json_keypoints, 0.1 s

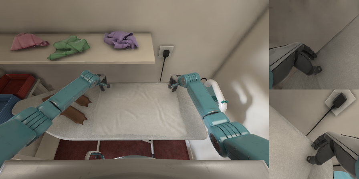R 569 -249 895, 0 1 -100, 100 -1 0, 38, tips 15 20 124, 21 73 125, 4 73 125. L 574 202 895, 0 0 -100, -100 1 0, 37, tips 15 -21 124, 21 -73 126, 4 -73 126. Base. Head 0 54. Camera 96 0 1527, 58 0 -81, 0 -100 0
{"right": {"points": [568.8, -249.6, 1014.6, 540.3, -248.6, 894.5, 598.1, -249.1, 894.7], "thumb": [14.5, 20.1, 123.9], "index": [21.0, 73.1, 125.4], "middle": [4.2, 72.8, 125.1]}, "left": {"points": [573.9, 202.3, 1014.9, 545.7, 202.6, 894.9, 602.6, 202.1, 895.0], "thumb": [15.2, -21.1, 123.9], "index": [21.0, -72.9, 125.7], "middle": [4.2, -73.1, 125.6]}, "base": [0.0, 0.0, 0.000], "head": [-0.001, 0.950]}

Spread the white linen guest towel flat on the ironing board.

{"right": {"points": [569.0, -249.6, 1012.0, 540.3, -248.6, 892.0, 598.2, -249.1, 892.1], "thumb": [14.6, 20.2, 124.1], "index": [21.0, 73.5, 125.5], "middle": [4.2, 72.9, 125.2]}, "left": {"points": [573.1, 202.3, 1012.4, 544.4, 202.6, 892.4, 601.8, 202.1, 892.4], "thumb": [15.3, -21.0, 123.9], "index": [21.0, -72.8, 125.0], "middle": [4.3, -73.4, 125.7]}}
